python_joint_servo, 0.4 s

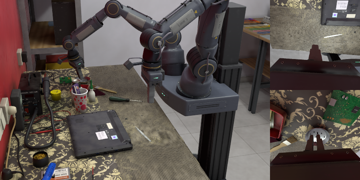R joints 14 59 -7 61 -24 68 -25, 540 -386 40, -24 -9 -97, 35 -94 0, 9. L joints -3 3 -26 111 -20 59 -14, 340 383 233, 0 1 -100, 0 -100 -1, 0. Torso joints 499. Base. Camera 653 1405 747, -22 -89 -41, -97 24 1
right.servo_j([0.248, 1.031, -0.122, 1.072, -0.417, 1.184, -0.438])
right.gripper.move(0.009)
left.servo_j([-0.048, 0.053, -0.457, 1.943, -0.355, 1.034, -0.243])
left.gripper.move(0.000)
torso.move(0.499)
base.move(0.000, 0.000, 0.000)

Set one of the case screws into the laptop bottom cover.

right.servo_j([0.258, 1.007, -0.126, 1.114, -0.421, 1.161, -0.443])
right.gripper.move(0.010)
